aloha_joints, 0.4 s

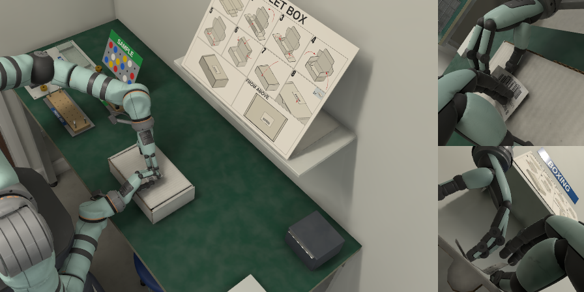R joints 0 7 -44 96 -88 -56 116, 435 -53 92, 88 -4 -47, 47 -2 88, 18, tips 14 23 104, 18 53 106, 3 54 105. L joints 62 31 -65 79 -109 72 108, 459 18 83, 2 7 -100, 20 98 7, 68, tips 13 1 105, 17 -80 106, 3 -80 105. Torso joints 294. Base. Camera 11 -763 1216, 45 47 -76, 77 -63 6
[1.082, 0.543, -1.138, 1.380, -1.903, 1.255, 1.880, 0.84, 0.013, 0.001, 0.105, 0.017, -0.080, 0.106, 0.003, -0.080, 0.105, -0.003, 0.119, -0.772, 1.670, -1.528, -0.984, 2.028, 0.22, 0.014, 0.023, 0.104, 0.018, 0.053, 0.106, 0.003, 0.054, 0.105, 0.294, 0.000, 0.000, 0.000]

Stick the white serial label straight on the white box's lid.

[1.086, 0.533, -1.152, 1.369, -1.915, 1.258, 1.888, 0.89, 0.013, 0.000, 0.105, 0.018, -0.079, 0.105, 0.003, -0.088, 0.105, -0.019, 0.142, -0.769, 1.697, -1.526, -0.978, 2.028, 0.23, 0.014, 0.022, 0.105, 0.018, 0.053, 0.106, 0.004, 0.053, 0.105, 0.294, 0.000, 0.000, 0.000]
